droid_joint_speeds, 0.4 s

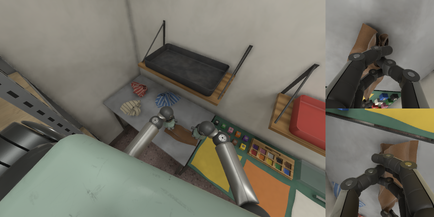R joints 11 11 -31 92 -35 -76 -114, 520 -57 85, 32 7 -94, -95 -1 -32, 0, tips 0 0 141, 23 -4 142, 0 14 148, -23 -4 142. L joints 0 0 -11 98 -11 -82 -147, 509 128 83, 25 -7 -97, 96 19 23, 0, tips 0 3 142, 23 12 141, 0 -13 149, -23 9 141. Torso joints 866. Base. Head 23 54. Camera 121 28 842, 53 23 -81, 39 -92 0

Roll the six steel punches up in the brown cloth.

[0.02, -0.07, 0.07, -0.17, -0.10, 0.00, -0.04, 1.00, 0.000, 0.000, 0.000, 0.000, 0.000, 0.000, 0.000, 0.000, 0.000, 0.000, 0.000, 0.000, 0.11, 0.00, -0.04, -0.25, -0.02, -0.03, 0.01, 1.00, 0.000, 0.000, 0.000, 0.000, 0.000, 0.000, 0.000, 0.000, 0.000, 0.000, 0.000, 0.000, 0.000, 0.000, 0.000, 0.000, 0.00, 0.00]
